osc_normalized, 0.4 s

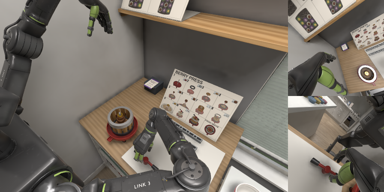R 354 -228 955, 0 1 -100, -99 11 1, 48, tips 15 15 124, 24 78 126, 6 78 126, -10 40 66, -21 39 59. L 500 92 1439, -22 -3 -97, -97 -9 22, 96, tips 15 12 123, 21 -106 124, 4 -106 125, -13 -107 122, -28 -104 102. Base. Camera 107 -417 1651, 58 43 -69, 58 -81 -2

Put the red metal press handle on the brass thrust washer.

[0.000, -0.007, -0.040, 0.000, 0.000, 0.000, 0.01, 0.000, 0.000, 0.000, 0.000, 0.000, 0.000, 0.000, 0.000, 0.000, 0.000, 0.000, 0.000, 0.000, 0.000, 0.000, 0.000, 0.000, 0.000, 0.000, 0.000, 0.000, -1.00, 0.000, 0.000, 0.000, 0.000, 0.000, 0.000, 0.000, 0.000, 0.000, 0.000, 0.000, 0.000, 0.000, 0.000, 0.000, 0.000, 0.000, 0.000]
